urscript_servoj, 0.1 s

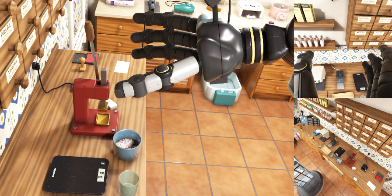R joints -65 25 56 133 45 -62 51, -92 679 707, 11 95 -28, 99 -12 1, 151, tips 0 -93 175, 30 102 173, 0 82 180, -30 72 183. Torso joints 926. Camera -564 691 980, 79 -7 -60, -1 -99 10
servoj([-1.1340, 0.4448, 0.9851, 2.3202, 0.7780, -1.0840, 0.8833])
rq_move(2)
set_thumb([0.000, -0.093, 0.175])
set_index([0.030, 0.102, 0.173])
set_middle([0.000, 0.082, 0.180])
set_ring([-0.030, 0.072, 0.183])
set_torso([0.926])

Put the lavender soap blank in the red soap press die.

servoj([-1.1345, 0.4456, 0.9845, 2.3194, 0.7778, -1.0840, 0.8828])
rq_move(15)
set_thumb([0.000, -0.089, 0.176])
set_index([0.030, 0.103, 0.172])
set_middle([0.000, 0.077, 0.180])
set_ring([-0.030, 0.053, 0.185])
